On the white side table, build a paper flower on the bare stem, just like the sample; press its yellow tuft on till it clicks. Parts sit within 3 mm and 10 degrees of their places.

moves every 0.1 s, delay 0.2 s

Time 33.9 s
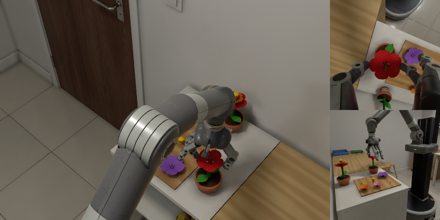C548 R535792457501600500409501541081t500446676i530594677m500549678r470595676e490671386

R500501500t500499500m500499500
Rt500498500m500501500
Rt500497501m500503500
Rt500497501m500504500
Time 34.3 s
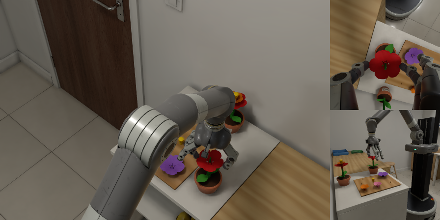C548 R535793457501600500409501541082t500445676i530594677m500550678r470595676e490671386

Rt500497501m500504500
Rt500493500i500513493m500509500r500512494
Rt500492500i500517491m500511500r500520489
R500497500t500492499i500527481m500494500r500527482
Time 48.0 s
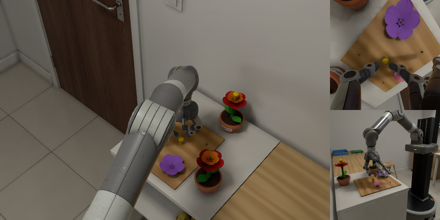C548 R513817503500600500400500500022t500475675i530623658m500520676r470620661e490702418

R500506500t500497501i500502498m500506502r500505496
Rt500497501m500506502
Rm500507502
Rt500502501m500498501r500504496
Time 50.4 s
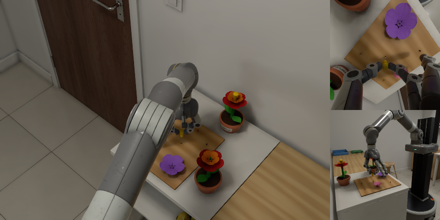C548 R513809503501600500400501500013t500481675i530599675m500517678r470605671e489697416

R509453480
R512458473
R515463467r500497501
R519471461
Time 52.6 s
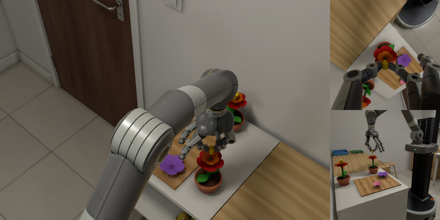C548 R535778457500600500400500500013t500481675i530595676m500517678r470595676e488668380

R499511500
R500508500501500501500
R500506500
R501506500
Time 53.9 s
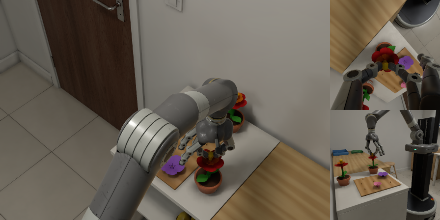C548 R535785457499600501400499500013t500481675i530595676m500517678r470595676e490669382

R500505499
R500506500
hold
hold
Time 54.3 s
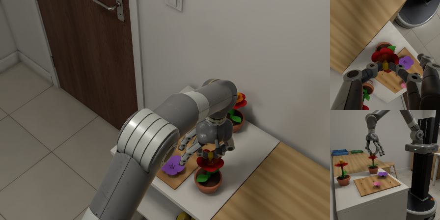C548 R535785457500600501400500500012t500482674i530595676m500517678r470595676e490670382

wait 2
R501501500
Rt500515494m500472487
Rt500505498m500490497
Rt500499500m500501500
Rt500498500m500502500
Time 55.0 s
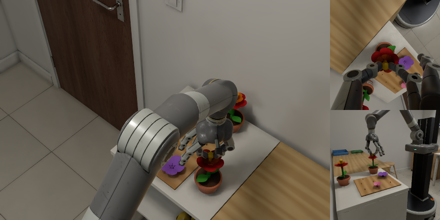C548 R535785457499600501400499500013t500482675i530595676m500517678r470595676e490670382

Rt500497500m500503500
Rt500496500m500503500
Rt500494500i500515492m500505500r500514492
Rt500496501i500520489m500504500r500517491
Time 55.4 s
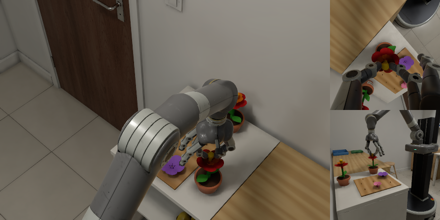C548 R535786457499600501400499500018t500479675i530595676m500520678r470595676e491670382

Rt500497501i500522486r500517490
Ri500515489r500514490
R500498500i500510492r500513490
R500491500i500506495
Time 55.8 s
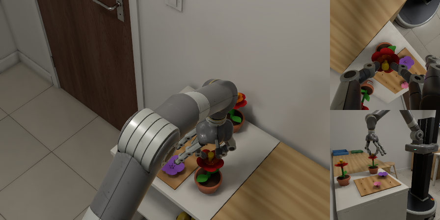C548 R535786457499600501400499500028t500474676i530614666m500525678r470611668e491670382

R499482499t500495500m500504500
R496472496t500487500i500502498m500512500r500502498
R492466492t500485500m500515500
R484469483m500511500r500501499
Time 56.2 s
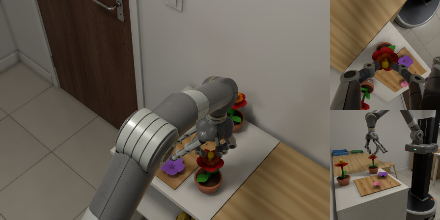C548 R535780457500600501400500500033t500471676i530624658m500527678r470623658e488667379

R476477474
R474485472499500500500t500497500
R476491474
R482495481
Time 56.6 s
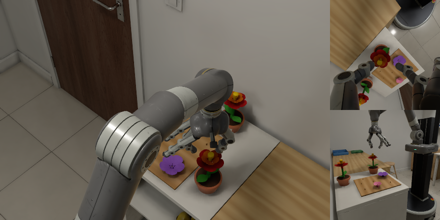C548 R528769449500600501400500500058t500459676i530625657m500540678r470624657e480661372

R489497488
R495499494
hold
hold
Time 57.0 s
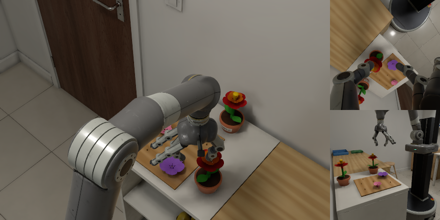C548 R520766440500600501400500500059t500458676i530625657m500540678r470625657e470656364

hold
hold
hold
hold
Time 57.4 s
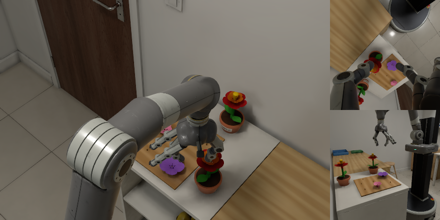C548 R520766440500600500400500500059t500458676i530625657m500540678r470625657e471656364

hold
hold
hold
hold
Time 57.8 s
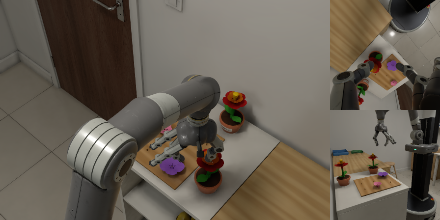C548 R520766440500600500400500500059t500458676i530625657m500540678r470625657e471656365

hold
hold
hold
hold
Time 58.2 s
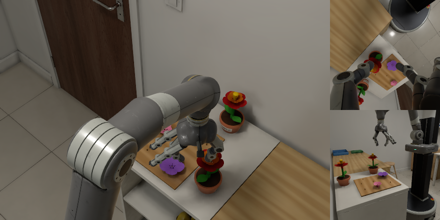C548 R520766440500600500400500500059t500458676i530625657m500540678r470625657e471656365

done
